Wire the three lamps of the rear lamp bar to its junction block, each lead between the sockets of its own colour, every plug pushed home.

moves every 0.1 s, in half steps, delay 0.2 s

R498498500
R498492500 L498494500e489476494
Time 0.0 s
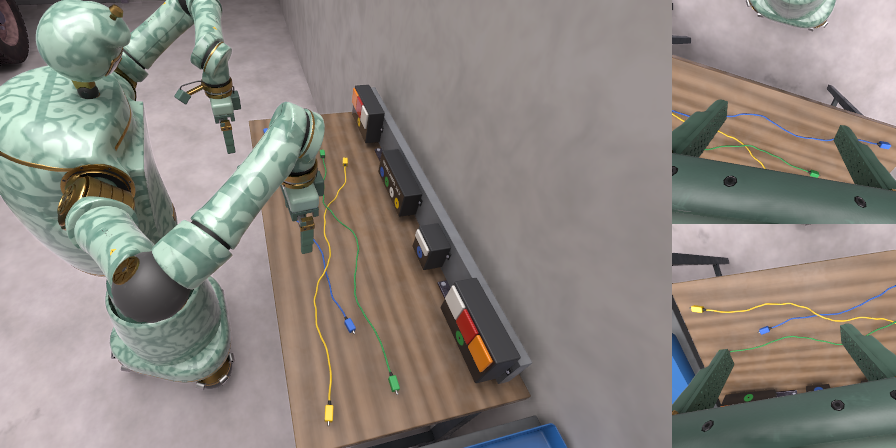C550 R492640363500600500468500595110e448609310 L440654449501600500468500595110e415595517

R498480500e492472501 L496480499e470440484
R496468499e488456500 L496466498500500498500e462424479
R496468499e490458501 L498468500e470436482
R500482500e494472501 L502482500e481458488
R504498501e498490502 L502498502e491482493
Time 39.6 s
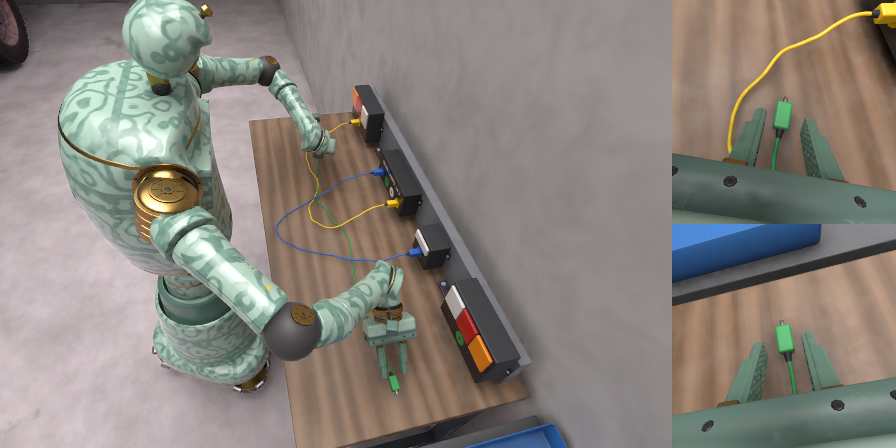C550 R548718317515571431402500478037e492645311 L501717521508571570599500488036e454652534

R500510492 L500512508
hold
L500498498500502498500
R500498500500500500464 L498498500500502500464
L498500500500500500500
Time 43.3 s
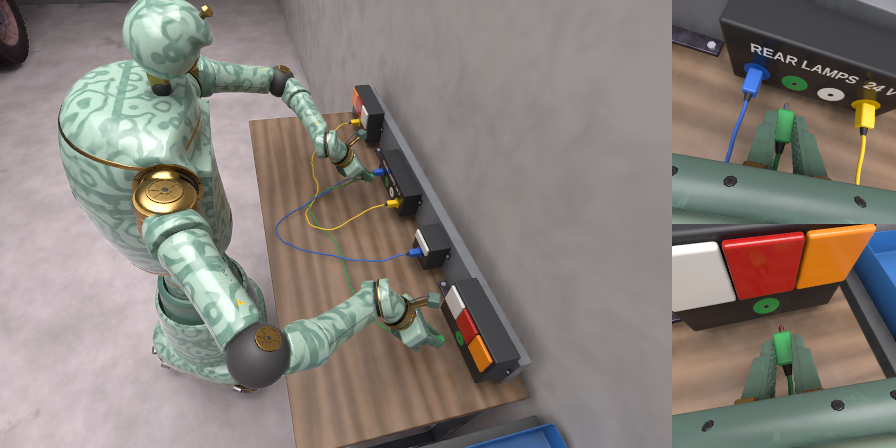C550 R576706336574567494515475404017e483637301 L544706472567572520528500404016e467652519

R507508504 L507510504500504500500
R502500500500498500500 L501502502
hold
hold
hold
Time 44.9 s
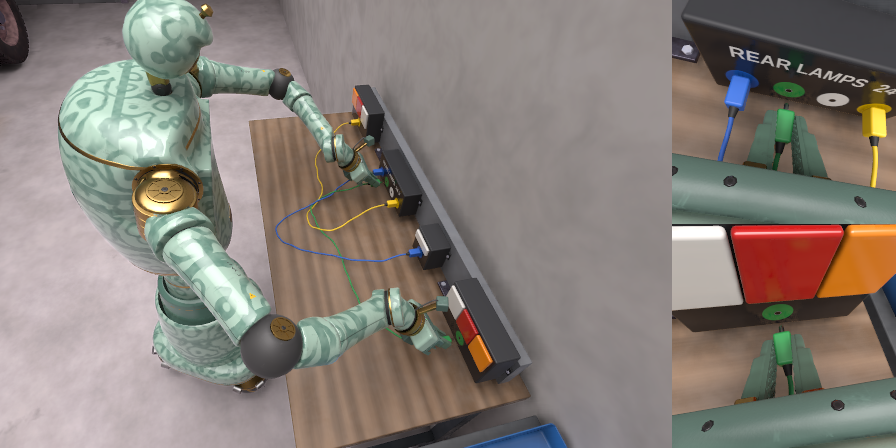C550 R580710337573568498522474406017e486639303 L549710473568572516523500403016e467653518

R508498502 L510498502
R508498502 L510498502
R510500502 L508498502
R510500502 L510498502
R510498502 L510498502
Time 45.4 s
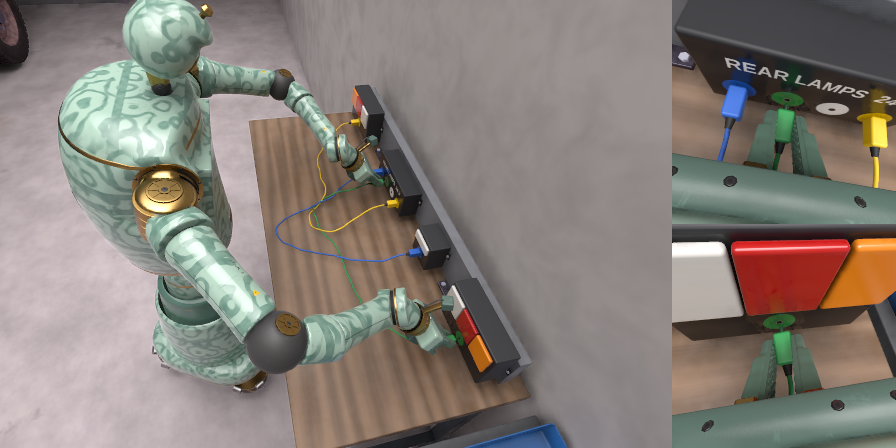C550 R583710338573568499523474406017e487639305 L551710473568571516523500403016e468653517

R510498502 L510498502
R512498503 L513498505
R516498504 L517498506
R519498505 L519498505
R520498503 L521498505
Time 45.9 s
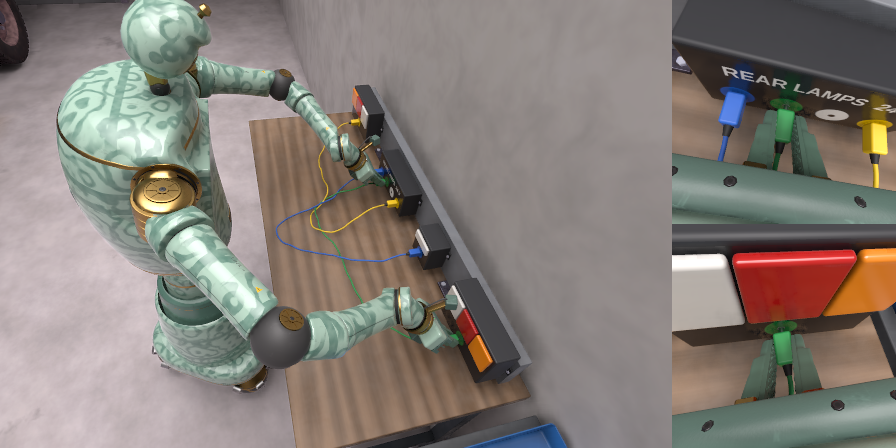C550 R585710339573569499523474406017e489639307 L553710474567572516523500403016e468653516

R524498504 L525498506
R521498505 L525498506
R526498504 L525498506
R530498505 L531498507
R535498506 L535498506
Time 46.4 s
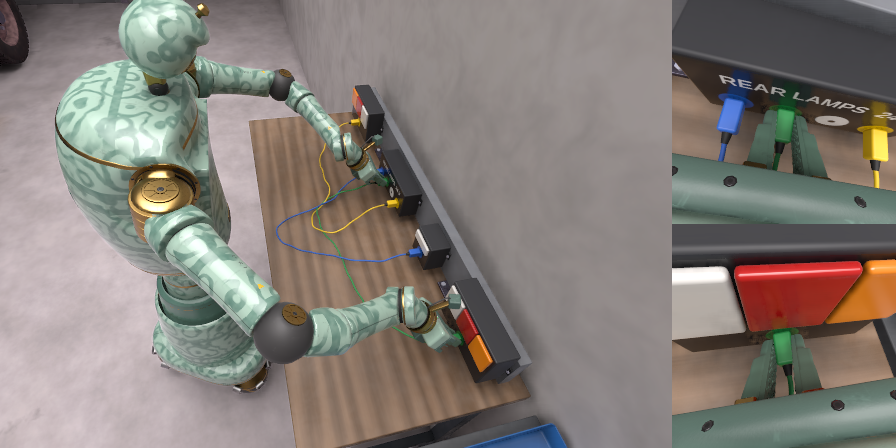C550 R586710339572569499523474406017e491639309 L554710474567573516522500403016e469652515

R539500507 L541498508
R510510500500500502500 L510508500500500502500 B500500500
hold
hold
hold
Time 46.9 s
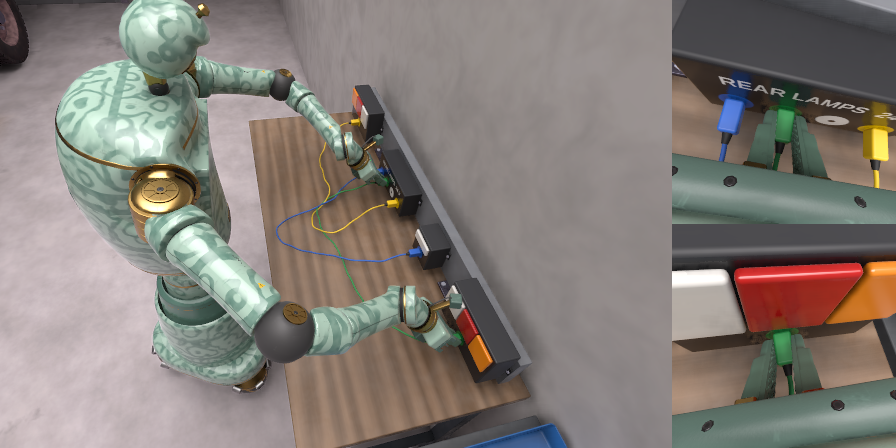C550 R586710339572570498523474406017e490639308 L554710474566573516522501403016e469652515

hold
hold
hold
R504506499 L504506499
R499504498 L499502498
R497502497 L494500499
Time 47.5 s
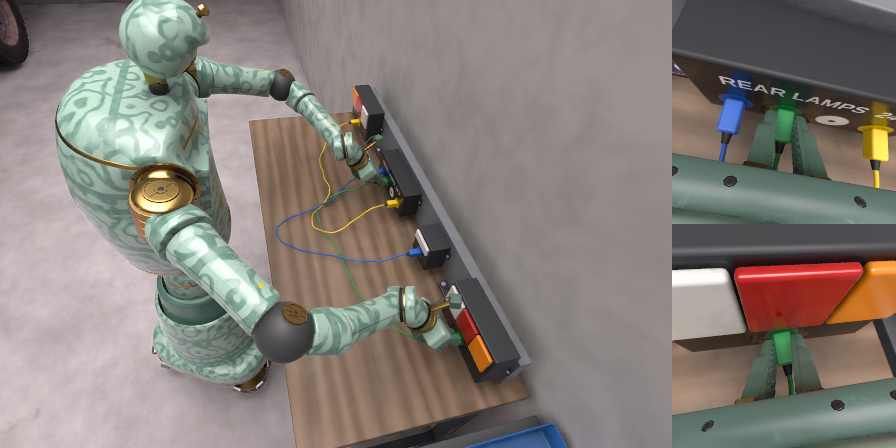C550 R586710339572569498523474406017e490639308 L554710474566573516522501403016e469652515

R495500497
L493500496
hold
hold
L498498500500500500500
hold
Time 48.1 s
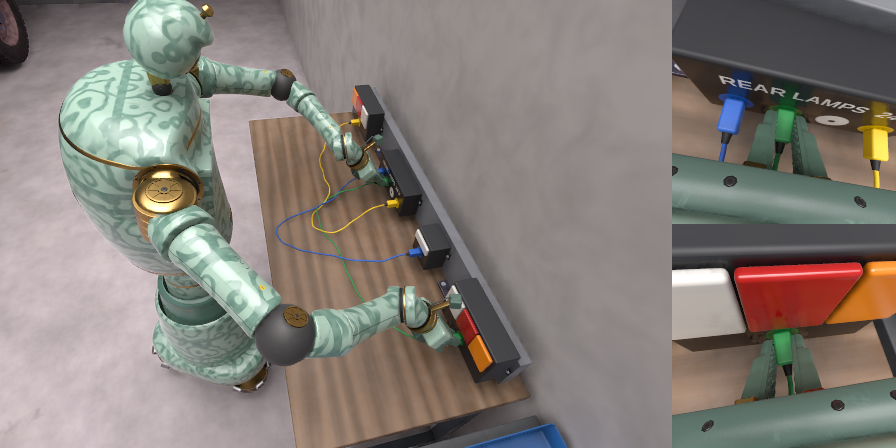C550 R586710339572570499524474406017e490638307 L554710474567573516522501403016e469652516

R492500498
hold
R493500496500500502520 L496498499500500500520
hold
hold
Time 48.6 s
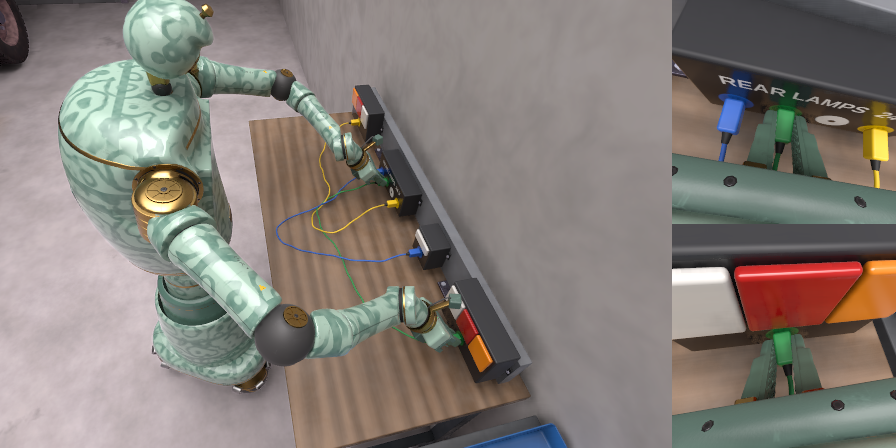C550 R585710339572570499524474407026e489638307 L554710474567573516522501403026e469652516

hold
R496496501 L496496499
R487488501 L486488497500500502500
R475476500 L473476494
R461462499 L461462491
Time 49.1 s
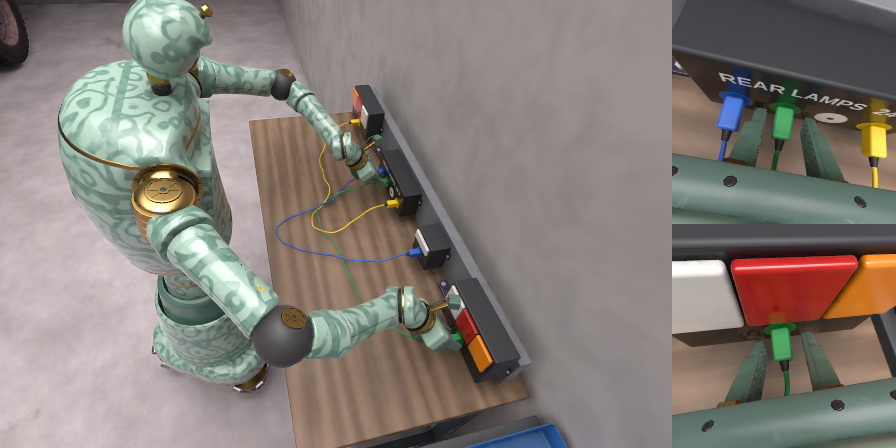C550 R584709338571570499524474407037e488638306 L552709473566573516522501403036e468652517

R450450496 L451448488
R443442491 L445440489
R440440484 L440438486
R439438479 L438436485
R443440480 L441442488
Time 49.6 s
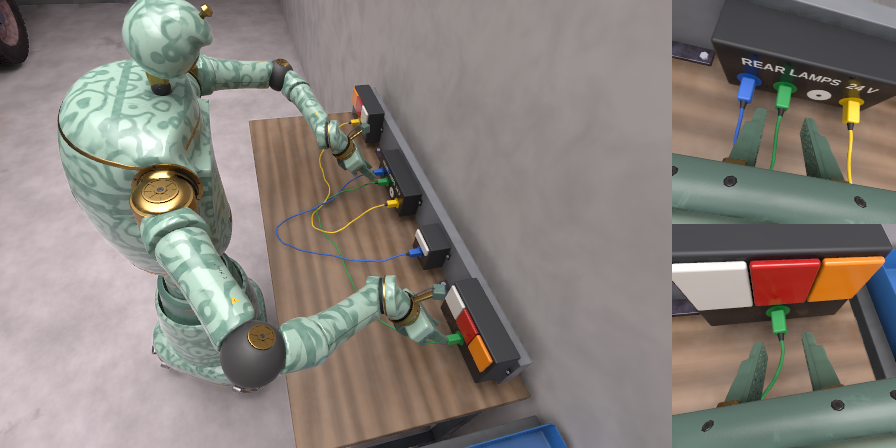C550 R570696336572570498524474407037e476632295 L539695470566573515522500402036e466646523

R456454486 L457456492
R473472492 L475474494
L488488497
R498498500
hold
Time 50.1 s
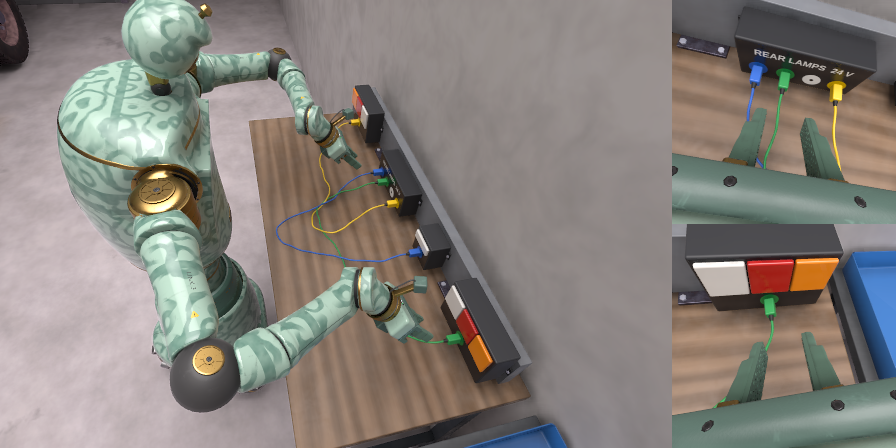C550 R560685333571570498524474406037e466630289 L529685468566573515522500403036e465641526

hold
hold
hold
hold
hold
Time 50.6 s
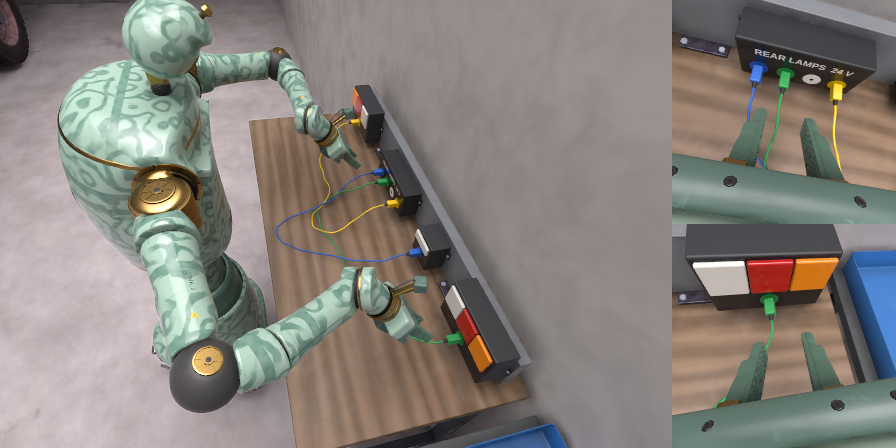C550 R560685333571570498524474407037e466630289 L529685468566573516522500403036e465641526

hold
hold
hold
hold
hold
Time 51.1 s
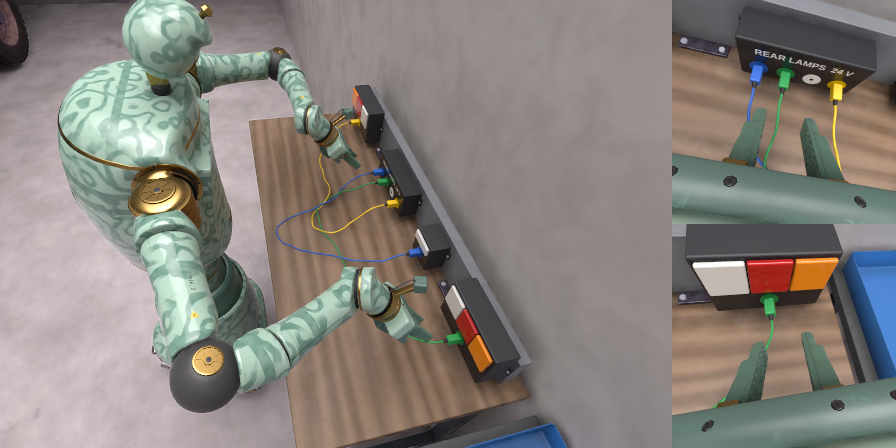C550 R560685333571570498524474407037e466630289 L529685468566573516522500403036e465641526

done
